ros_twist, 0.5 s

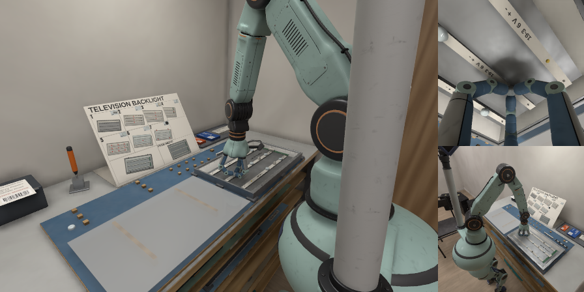R 336 -133 17, 1 0 -100, -25 97 0, 11, tips 0 -14 131, 12 7 131, -12 7 131. Base. Camera -83 498 440, 58 -73 -37, -78 -62 1

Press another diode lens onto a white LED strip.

twist: {linear: {x: 0.001, y: 0.000, z: 0.014}, angular: {x: 0.00, y: 0.00, z: 0.00}}
gripper: {position: 0.000}
thumb: {thumb_x: 0.000, thumb_y: 0.000, thumb_z: 0.000}
index: {index_x: 0.000, index_y: 0.000, index_z: 0.000}
middle: {middle_x: 0.002, middle_y: -0.002, middle_z: -0.001}
cmd_vel: {linear: {x: 0.000, y: 0.000}, angular: {z: 0.000}}
